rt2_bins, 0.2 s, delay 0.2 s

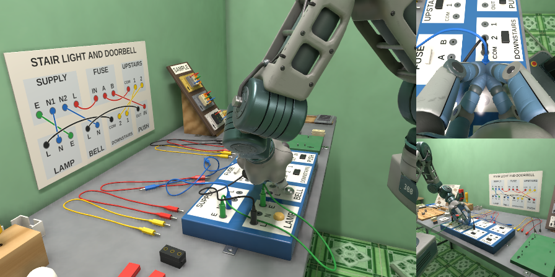R 399 -163 76, -44 -62 -65, -32 78 -53, 3, tips 0 -12 159, 11 0 161, 0 9 159, -8 0 160. Base. Camera 651 449 396, -16 -93 -33, -98 18 -5

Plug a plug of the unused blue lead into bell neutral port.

0 128 128 127 128 128 128 255 128 127 129 129 128 129 128 129 129 127 128 129 128 128 128
